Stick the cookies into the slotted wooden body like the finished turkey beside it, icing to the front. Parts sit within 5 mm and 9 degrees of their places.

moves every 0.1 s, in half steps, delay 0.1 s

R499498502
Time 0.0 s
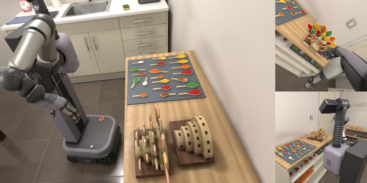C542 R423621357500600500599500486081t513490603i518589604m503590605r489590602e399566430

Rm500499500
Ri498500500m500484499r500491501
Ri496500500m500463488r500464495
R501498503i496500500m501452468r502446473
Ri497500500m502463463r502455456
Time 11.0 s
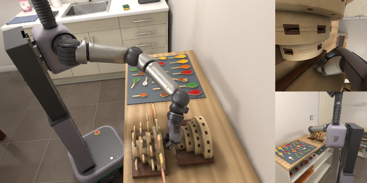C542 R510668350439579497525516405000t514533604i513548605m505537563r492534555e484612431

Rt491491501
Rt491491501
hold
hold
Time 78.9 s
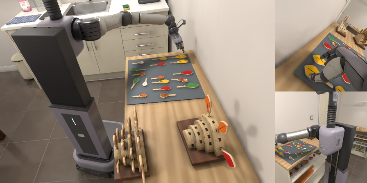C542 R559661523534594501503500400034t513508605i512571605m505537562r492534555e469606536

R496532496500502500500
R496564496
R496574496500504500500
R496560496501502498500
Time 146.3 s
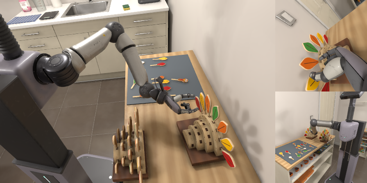C542 R543642381599502510508547412028t513511604i513567605m505537562r491534555e465579441

R468534578548510547500e488384452
R464532580548512547500e491390442
R458530584548516547500e486408448
R454526587548518547500
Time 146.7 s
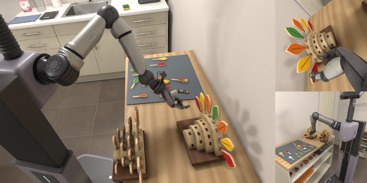C542 R538648393596525508488568428028t512511605i513567605m505537562r491534555e463561434

R452522592546522547500
R449520597546524547500
R445516600544528547500
R443512601542530546500
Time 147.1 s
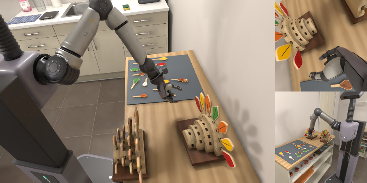C542 R530653408588548506461578450028t512511605i513567605m505537562r491534555e457556434

R443508601540534545500
R443504601537536546500e477502520
R443502601536538545500e485502512
R443498601533540546500e494502508
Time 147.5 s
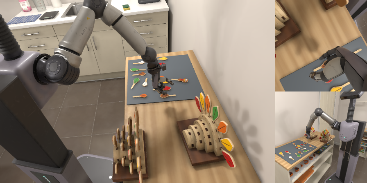C542 R521655424574567504436573478028t512511605i513567605m505537562r491534555e452556438

R445494600531544545500e499506506
R447492601529546544500e503508504
R450490600525548544500e508510502
R452486599523548543500
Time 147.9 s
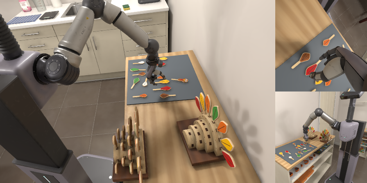C542 R512655440557582501418556507028t512511605i513567605m505537562r491534555e452557440

R456484597521550542500
R461484595518552540500
R466484590515554541500
R469484588512554542500
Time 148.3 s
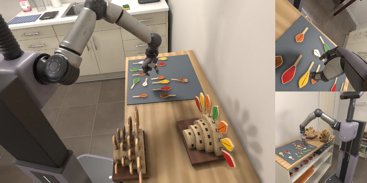C542 R504654456536593498413534537028t512511605i513567605m505537562r491534555e454559440

R473484585509554540500
R477484580504556540500
R484486577503556539500
R486488572501558538500
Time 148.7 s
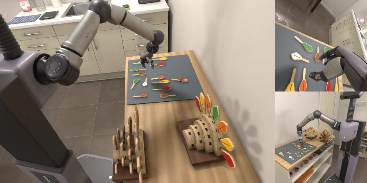C542 R500652469512599494424513563028t512511605i513567605m505537562r491534555e457564441

R492490565496558538500
R495494558493558537500
R499500555490556538500
R501510552488554537500
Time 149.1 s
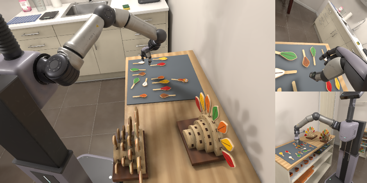C542 R498650480489599492446501584028t512511605i513567605m505537562r491534555e460570442

R500530549488548532500
R499548542487538525500
R498556530492524516500
R498552517
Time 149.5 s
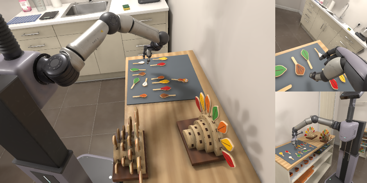C542 R498655488469595490469500595028t512511605i513567605m505537562r491534555e463580443

R496536507
hold
hold
hold
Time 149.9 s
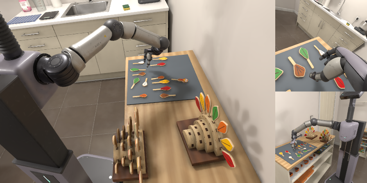C542 R497661489467594490472500596028t512511605i513567605m505537562r491534555e464584443

R498498499
hold
B499499495
B496496482
B491493464
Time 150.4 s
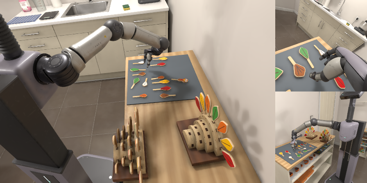C542 R498661488467594491473500596028t512511605i513567605m505537562r491534555e466584441

B487490448
B485488439
B485488438
B486490445
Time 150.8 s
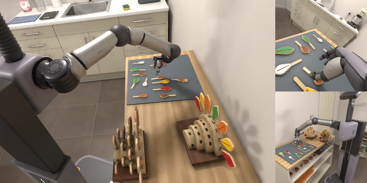C542 R516661461466594496488500599028t512511605i513567605m505537562r491534555e477584418

B490492458
B495495476
hold
hold
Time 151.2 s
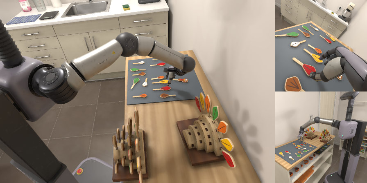C542 R526661442466594500499500600028t512511605i513567605m505537562r491534555e481584407

hold
hold
hold
R496532500
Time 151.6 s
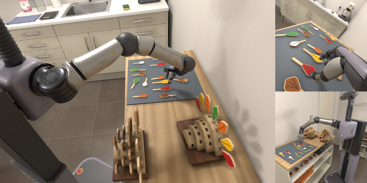C542 R525661443466594499498500600028t512511605i513567605m505537562r491534555e481584407

R494564504500502500500
R494574504
R497562501
R498540499
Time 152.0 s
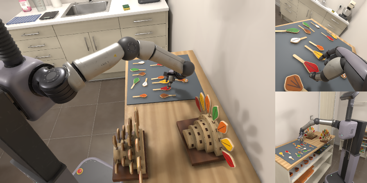C542 R525670444465594500499500600028t512511605i513567605m505537562r491534555e482591407

R496524498
R498512499
hold
R498502499
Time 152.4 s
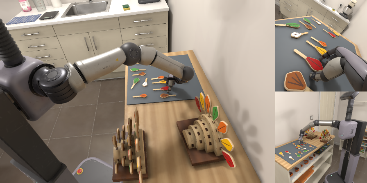C542 R525675443465594500499500600028t513511605i513567605m505537562r491534555e483594406

hold
Rt500505500i500496500
Ri500495500
Rt500505500i500495500
R497500501t499505500i500495500
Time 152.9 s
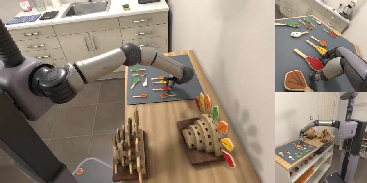C542 R525675443466594500499500600024t513513605i513564605m505537562r491534555e483595406

Rt499505500i500495500
Rt499505500i500495500
Rt499503499i500498499
Rt500507499i501494499
Rt500512498i501490498m500500497r500500498
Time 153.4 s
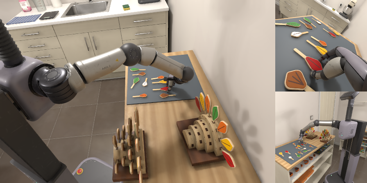C542 R525675443466594500499500600021t513515605i513560605m505537562r491534555e483595406

Rt500513498i501489498
Rt500514497i501489497r500500497
Rt500514497i501488497m500500497
Rr500500498
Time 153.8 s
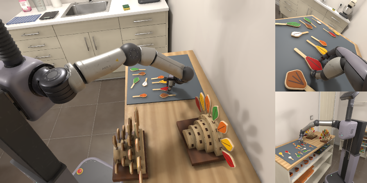C542 R525675443466594500499500600019t514517605i512559605m505537559r491534553e483595406

Rm500500497r500500498
hold
Rm500500497r500501498
hold
R497496501m500500498r500501498
R497492501
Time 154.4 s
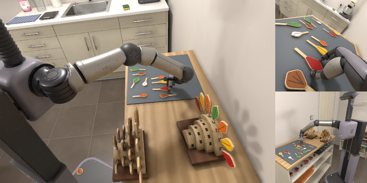C542 R525675443466594500499500600018t514517605i512559605m505537554r491535549e483594406

R497482501t499511498i502490498m500501499r500501498
R498468499t499507499i501493499
R496456498t499506499i501494499m500501501r500501500
R496448498t500506499m500500502r500500501
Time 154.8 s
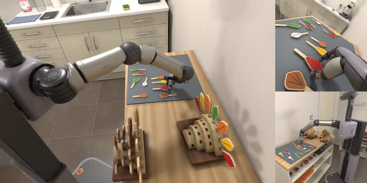C542 R525672444466594500499500600019t512517605i512560605m505538553r491536547e482591407

R496452498r500500502
Rm500499502
hold
R498494499
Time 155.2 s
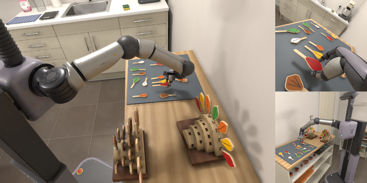C542 R525665443466594500499500600019t512516605i512560605m505537555r491536549e481587407

hold
hold
R498488486502502492500
R498478468505504485500
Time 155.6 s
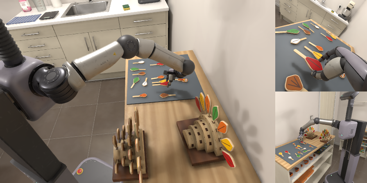C542 R525665443466594500499500600019t512516605i512560605m505537556r491536549e481586407

R498466445510506471500
R497460425514508462500
R498456401518510451500t501508499i501493499e487386451
R498454380519512445500t501509498i501492498m500501499
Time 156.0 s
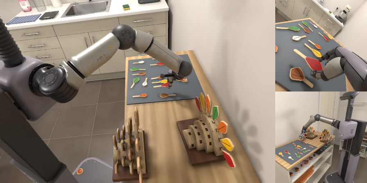C542 R526660433484598508503492600019t512516605i512560605m505537556r491536549e479571404

R498456367517512444500t502510498i502490498m500501498r500500499
R498456360516512445500t502511498i502489498r500500498
R500458361515510447500t501512498i502488498m500500498
R503460360516510450500t500513498i501488497
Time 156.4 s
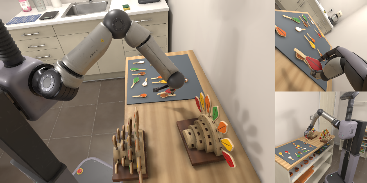C542 R528652412516597518506481598019t514517604i513559605m505538554r491536548e478556391

R507462362515508452500
R509464361515510452500t500511498i501490497r500501499
R511464362515510452500t500510498i501491498
R514466361515510452500t500509499i501492499
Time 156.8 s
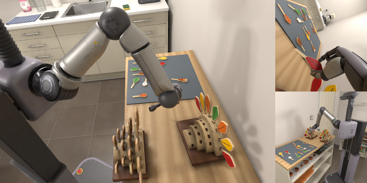C542 R530646389542587525505470595019t513517605i512559605m505537553r491536547e479552377

R515468362515510452500t501510498i502491498
R518472361515510452500t501511498i502489498e524534420
R522474363516510450500t501512497i502488497e529550425
R526476363517512448500e529560420
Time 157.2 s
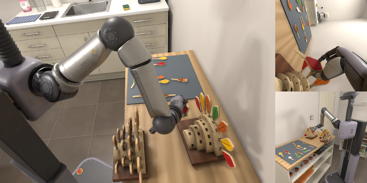C542 R534641367565570529500461592019t513517605i513560605m505537553r491537547e482556364

R532480366519512445500
R538484371521512441500
R544492386519512445500
R549500402516510454500
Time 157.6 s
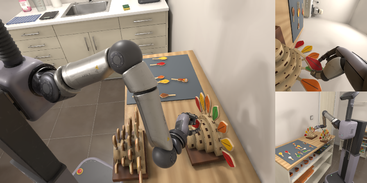C542 R541637346585543531493452587019t513517604i513559605m505537553r491537547e486568349

R553508430511508470500
R551514456e507566468
R543514481502502492500
R531514496t501511498i501490498
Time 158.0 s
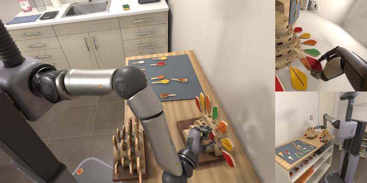C542 R549639336590530530488449585019t513517604i513559605m505537553r491537547e487580342

R519508503t501507499i501493499
Rt500506499i500494499m500500501r500499502
Rm500500502
Rr500499502
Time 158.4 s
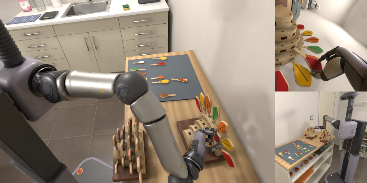C542 R552640336591529530488449585019t514517604i512560605m505537554r491536548e487582341

Ri501494499m500500502r500499502
hold
R499498502
hold
R500500504
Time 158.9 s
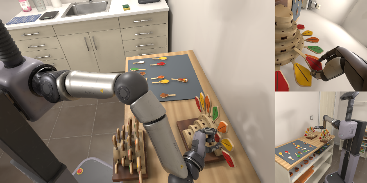C542 R552640336591530530488449585019t513517604i512560605m505537556r491535550e487582342

R501504507
R500506509
R500506509
R498506508
R498508508
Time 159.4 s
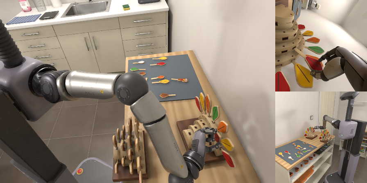C542 R552641337591530530488449585019t513517604i512560605m505537556r491535550e487582341

hold
hold
R498500504
hold
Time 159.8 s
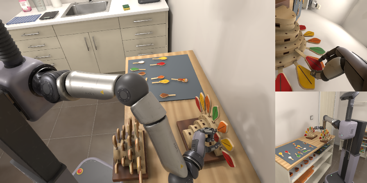C542 R552642338591530530488449585019t513517604i512560605m505537556r491535550e488583341

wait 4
R498498504
hold
hold
hold
R498506508503500499500
R498516513
R496522516
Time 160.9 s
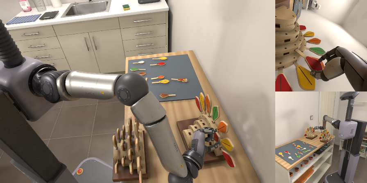C542 R552643339591529530488449585019t513517604i512560605m505537556r491535550e488583341

R495524518
R496518516
R496512512500498500500t500504500i501495499
R498508504t500501500i500498500
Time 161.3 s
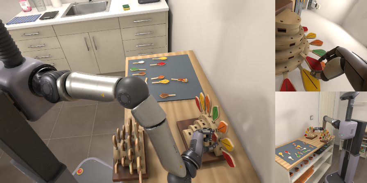C542 R552646341591529530488448585019t513517604i512560605m505537556r491535550e488585340

R498506499t500499500i500501500
Rt500498500i500503500
Rt500497500i500504500
Rt500496500i500503500
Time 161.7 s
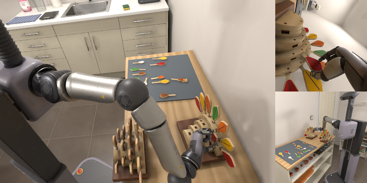C542 R552647341591529531487448584023t513515605i512562606m505537556r491535550e488586340

Rt500498500i500502500
Ri500502500m500500502r500500502
Rm500499504r500499503
R498494499m500500504r500499504
R497490496m500500504r500499503
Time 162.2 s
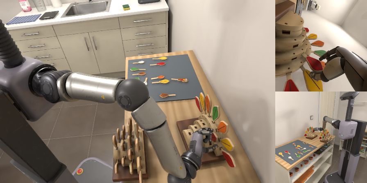C542 R552648341591529531487448584026t513512605i512565606m505537558r491534552e488586340

R488486492t499501500m500500503r500500503
R480482490
R473470495
R469456509
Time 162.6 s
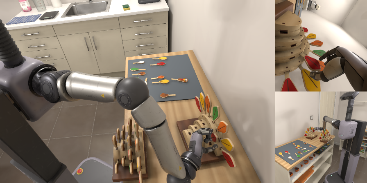C542 R550646339591529531488448585026t513513605i512566606m505537562r491534555e488584341

R463442533499500502500
R459434560496500503500t500498500i500502500
R460436588491502509500
R462444611487502513500
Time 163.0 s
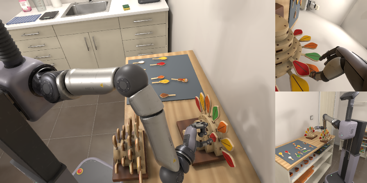C542 R545637345590530530488449585027t512512605i512566606m505537562r491534555e487572349

R464456625484502519500e470398590
R467466633481500520500e461406590
R468476636481500520500
R469482637481500520500
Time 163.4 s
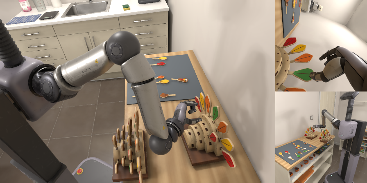C542 R539630364587541526494456589028t512511605i512567605m505537562r491534555e482556364

R471488638483500521500
R471492638483500521500
R471498638484500519500
R471502638482502518500
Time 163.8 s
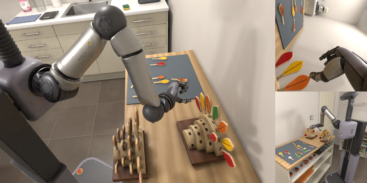C542 R535629386582553521499464593028t512511605i512567605m505537562r491534556e473546379

R472508636482502518500
R472512636482502518500
R472518636484502519500
R472522636484502519500
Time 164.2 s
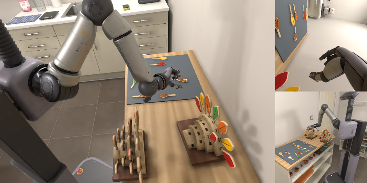C542 R531631408577562514504474596028t512511605i512567605m505537562r491534556e464543392

R473528634483500521500
R472536631481500520500
R472546627480502521500
R472556622480502521500
